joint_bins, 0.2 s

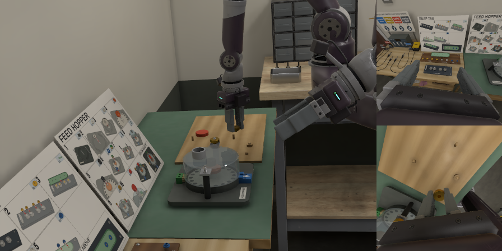R joints 28 25 41 106 -4 7 -136, 325 -329 100, 0 -1 -100, -92 -38 0, 26. L joints 52 -5 39 123 103 52 12, 400 349 338, 85 -14 -50, -29 -93 -23, 94. Torso joints 788. Base. Camera 699 1215 678, -13 -93 -33, -98 18 -10

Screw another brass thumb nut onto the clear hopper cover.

99 117 123 133 125 139 132 0 128 128 128 128 128 128 128 255 128 128 128 128
